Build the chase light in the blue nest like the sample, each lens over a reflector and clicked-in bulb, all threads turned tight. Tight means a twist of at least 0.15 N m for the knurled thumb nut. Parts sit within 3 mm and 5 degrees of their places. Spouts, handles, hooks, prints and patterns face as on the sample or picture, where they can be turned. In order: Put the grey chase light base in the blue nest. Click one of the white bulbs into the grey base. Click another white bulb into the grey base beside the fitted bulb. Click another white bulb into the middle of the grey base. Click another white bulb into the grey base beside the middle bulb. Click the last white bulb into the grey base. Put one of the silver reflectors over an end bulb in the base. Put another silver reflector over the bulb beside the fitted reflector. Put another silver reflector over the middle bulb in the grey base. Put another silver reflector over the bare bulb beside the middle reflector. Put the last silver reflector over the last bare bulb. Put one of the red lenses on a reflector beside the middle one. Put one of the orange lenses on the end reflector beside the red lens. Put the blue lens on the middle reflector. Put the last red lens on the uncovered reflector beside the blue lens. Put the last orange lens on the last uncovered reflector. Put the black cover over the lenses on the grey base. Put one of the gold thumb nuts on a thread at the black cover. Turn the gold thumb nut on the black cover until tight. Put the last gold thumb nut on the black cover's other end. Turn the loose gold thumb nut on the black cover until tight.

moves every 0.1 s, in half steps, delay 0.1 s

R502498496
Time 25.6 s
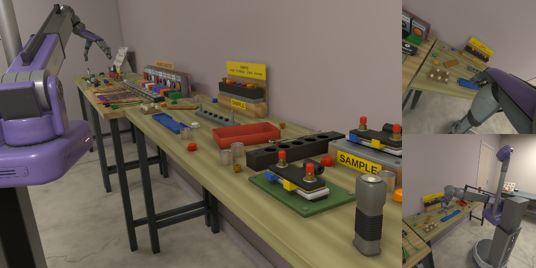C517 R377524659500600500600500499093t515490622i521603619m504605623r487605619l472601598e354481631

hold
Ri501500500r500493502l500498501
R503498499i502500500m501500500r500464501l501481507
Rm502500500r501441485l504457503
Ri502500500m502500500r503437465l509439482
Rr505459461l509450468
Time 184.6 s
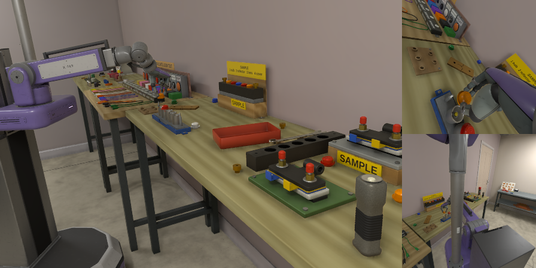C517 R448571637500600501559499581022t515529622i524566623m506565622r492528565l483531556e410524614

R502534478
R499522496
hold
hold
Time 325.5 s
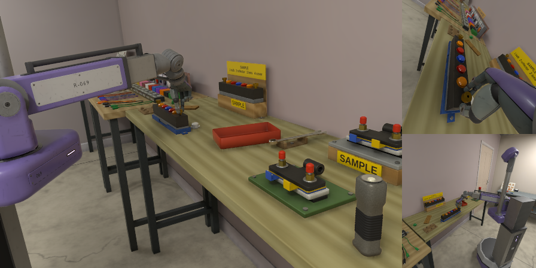C517 R473577579501600500498500600023t515527622i524565623m507566623r491532579l482532570e461527534

Rt500505500i500499500m500499500
Rt500503499i500497500m500497499r500500499
R499498498t500509497i499494499m499494498r500499497l501500498
R499498498500508500500t501515494i498490498m499490496r500499496l501499496
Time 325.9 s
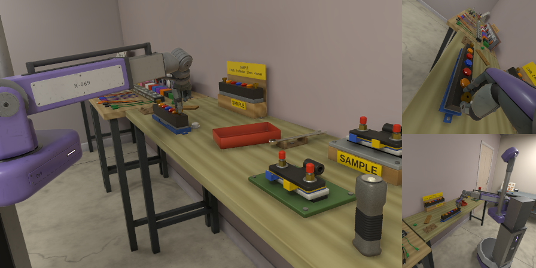C517 R473577579500600500486500599019t515531622i524564623m507564624r491532579l482532571e463527534

R499498498500546500500t502517493i498489497m499489495r500499496l502499496
R499498498500588500500t502517494i498489498m500489496r500499496l502499496
R499498498500610500500r500499496l502500496
R499498498501616498500r500499496l501499496
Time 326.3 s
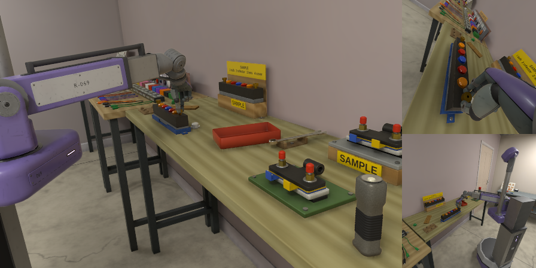C517 R473577579499600499527501596016t515532621i524563623m506563623r492530574l483531565e450527533

R498498499501616498500r500499496l501499496
R498498499499616498500r500499496l500499496
R500498500499616498500
R501498498499616498500r500499496
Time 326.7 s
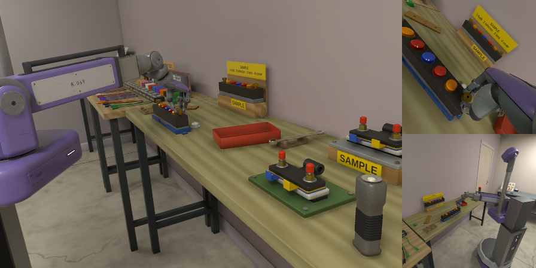C517 R473577579499600500589501545016t515532622i524562623m507563623r492529570l484530560e436527544

R501498498499616498500r500499496l500501498
R501498498499618498500t501514495i499493498m499492497r500500497l500501499
R500498500498616499500t500505499i500498500m500498499r500501500l500500501
R500498500498612499500t499500500i500501500m500501500r500501502l500500501
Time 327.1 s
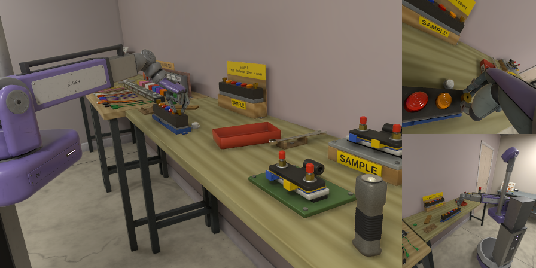C517 R473577580500600501593500464016t515531622i524561623m506562623r492528567l483531558e435527566

R501498498498594499500t500499500
R501498498498564499500i500501500m500501500l500500501
R501498498499494502500i500502500
R501498498499426502500t501498499i500504500m500503499
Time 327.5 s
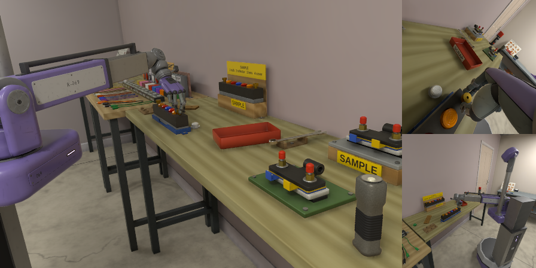C517 R473577580501600500559500420020t514529622i524563623m507564624r492529569l483530559e441527576

R497498497500390500500t501495499i500507500m500507499r500500503l500500504
R497498497500382500500t500495500m500505500l500500505
R499498498500382500500t500497500r500501503l500501508
R501498498502384501500t500500501r499501503
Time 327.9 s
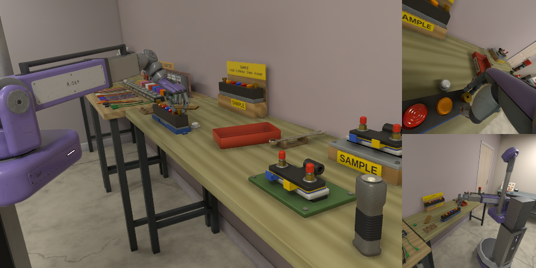C517 R473577579499600499598500482030t515525622i524569623m507570623r492529572l483530563e433527556

R501498498502384499500t500501500r499501503
R501496496502384499500r499501503
R501496496504382501500r500501503l500501502
R501496496504382501500l500501502
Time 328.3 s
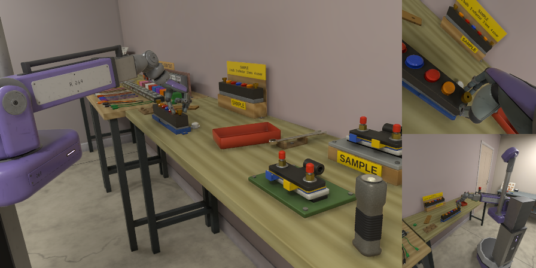C517 R473577579500600498580501560030t515525622i524570623m507570623r491531576l482531568e441527538

R502496499504384499500l500501502
R502496499504386499500t500501500i500498500m500497500l500501502
R502496499504402501500t500504500i500495500m500494500l500501502
R502496499504426501500
